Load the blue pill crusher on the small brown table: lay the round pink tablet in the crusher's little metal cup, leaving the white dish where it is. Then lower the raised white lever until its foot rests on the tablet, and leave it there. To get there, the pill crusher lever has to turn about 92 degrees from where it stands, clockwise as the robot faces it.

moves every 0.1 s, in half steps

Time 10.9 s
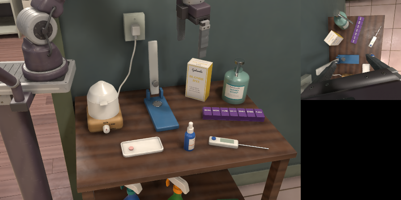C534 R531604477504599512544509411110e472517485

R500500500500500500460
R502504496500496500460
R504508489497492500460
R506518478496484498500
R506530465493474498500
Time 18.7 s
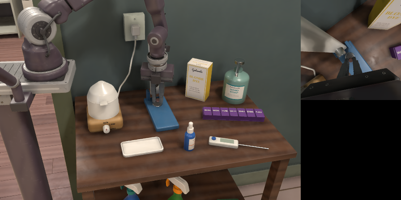C534 R506666494502599512598500482015e488541492

R498520507
R499518506
R501514504
R500508503
hold
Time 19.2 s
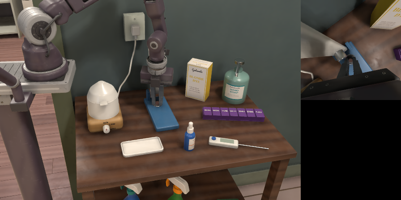C534 R506670495502599512598500482015e489544493

hold
R500502500501500502540
R500502500500500500540
R500502500500500500540
R500502500500500500540
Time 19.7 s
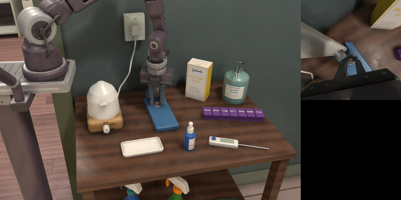C534 R506670495502599512598500482038e489544492

R500500500500500500540
R500500500500500500520
hold
R500500500
R500494500
R500482500500498500500
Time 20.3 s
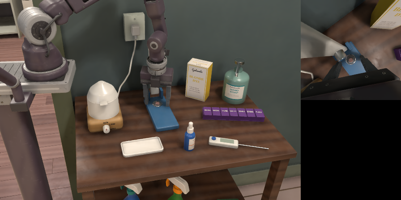C534 R506670495502599512598500482068e489544492

R501466494502490499500
R505452484500476497500
R507442480502462496500
R504436482502452496500
R502436489502448496500
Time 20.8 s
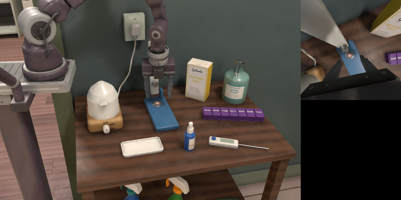C534 R506657492501599514600498506068e486533487

R500440497502448496500
R500444503504448495500e478454471
R499446508504446495500
R497448510504446495500
R498448511504446492500
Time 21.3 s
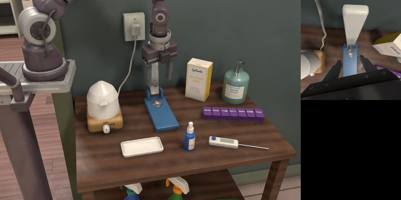C534 R506643493499599517586492550068e480522481

R498448511504446492500
R498448511505446494500
R497448512505448494500
R498448511505448494500
R498450511506448491500
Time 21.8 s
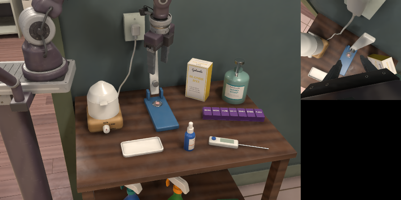C534 R506629496497598520554485583068e473513475

R497450510506448491500
R496448511506448491500
R498448511506448491500
R496450515506446491500
R494456522506448491500
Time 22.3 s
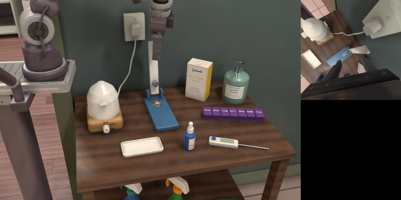C534 R505616498496597523510478597068e468507469

R493466530507452492500
R492482539507460492500
R491494537505472494500
R492502529503484498500
R496502518502492499500
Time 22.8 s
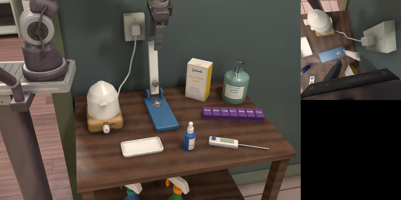C534 R503612506494597525479474594068e466506469

R497502510500496500500
R499502506
hold
hold
hold
R498510504
